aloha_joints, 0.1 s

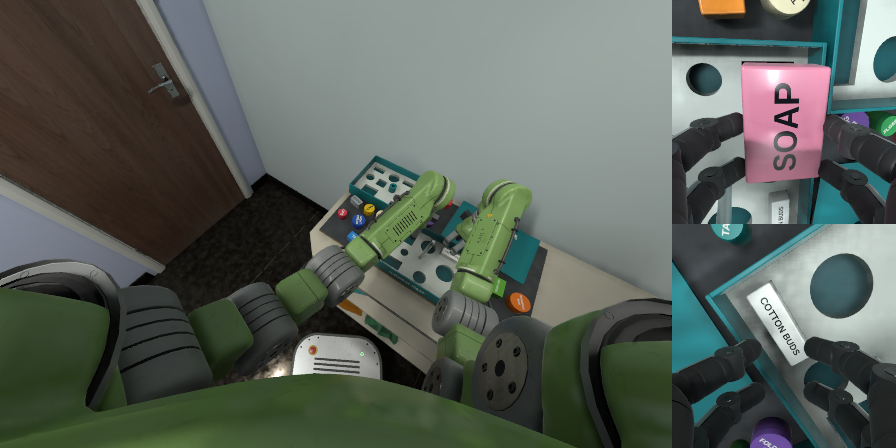R joints 26 -10 59 61 125 142 -19, 462 -380 101, 0 0 -100, -48 88 0, 29, tips 18 -23 147, 18 22 147, -18 22 146, -18 -22 146. L joints -46 31 27 46 142 108 -21, 520 -238 123, 22 -14 -97, 82 -51 26, 52, tips 18 34 146, 18 -34 146, -18 -34 146, -18 34 146. Torso joints 747. Base. Camera 102 2 779, 52 4 -85, 7 -100 0
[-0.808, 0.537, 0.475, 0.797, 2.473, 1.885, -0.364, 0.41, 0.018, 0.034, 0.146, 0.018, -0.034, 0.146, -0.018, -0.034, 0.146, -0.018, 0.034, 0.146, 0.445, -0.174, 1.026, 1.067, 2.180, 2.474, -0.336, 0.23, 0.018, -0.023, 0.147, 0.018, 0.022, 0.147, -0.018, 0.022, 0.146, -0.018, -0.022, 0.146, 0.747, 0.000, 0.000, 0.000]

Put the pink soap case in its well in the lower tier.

[-0.812, 0.552, 0.417, 0.780, 2.510, 1.804, -0.318, 0.30, 0.018, 0.024, 0.144, 0.018, -0.020, 0.144, -0.018, -0.019, 0.143, -0.018, 0.019, 0.143, 0.445, -0.174, 1.026, 1.067, 2.181, 2.474, -0.336, 0.23, 0.018, -0.022, 0.147, 0.018, 0.022, 0.147, -0.018, 0.022, 0.146, -0.018, -0.022, 0.146, 0.747, 0.000, 0.000, 0.000]
